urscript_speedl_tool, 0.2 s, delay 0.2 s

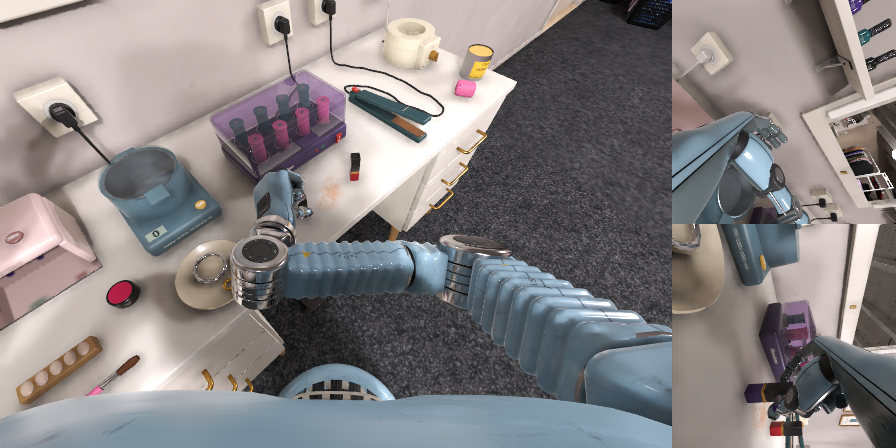R -74 445 337, 57 73 38, -46 -11 88, 18, tips 17 60 128, 16 120 128, 7 69 72, -9 63 62, -22 62 54. L -416 183 262, 65 -11 75, 68 -36 -64, 108, tips 16 -23 126, 25 -155 127, 7 -155 127, -11 -156 122, -28 -156 103. Camera 501, 0 85 53, 100 0 0

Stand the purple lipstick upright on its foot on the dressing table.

speedl(in_tool([-0.054, 0.062, -0.159, -0.25, -0.19, 0.20]), a=5) # right
rq_move(165) # right
set_thumb([-0.001, -0.005, -0.004]) # right
set_index([0.000, 0.000, 0.000]) # right
set_middle([0.000, -0.003, 0.007]) # right
set_ring([0.000, -0.002, 0.007]) # right
set_little([0.006, -0.007, 0.022]) # right
speedl(in_tool([0.000, 0.000, 0.000, 0.00, 0.00, 0.00]), a=5) # left
rq_move(0) # left
set_thumb([0.000, 0.000, 0.000]) # left
set_index([0.000, 0.000, 0.000]) # left
set_middle([0.000, 0.000, 0.000]) # left
set_ring([0.000, 0.000, 0.000]) # left
set_little([0.000, 0.000, 0.000]) # left
